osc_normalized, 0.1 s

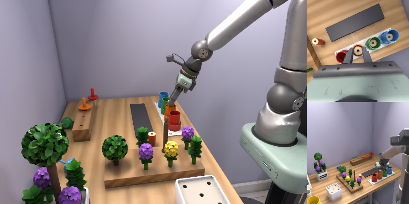R 429 -134 98, 41 -15 -90, -33 -94 1, 28. Base. Camera 648 626 462, -17 -89 -43, -98 18 1

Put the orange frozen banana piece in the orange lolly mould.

[0.001, 0.000, -0.013, 0.001, 0.006, 0.000, 0.57, 0.000, 0.000, 0.000]
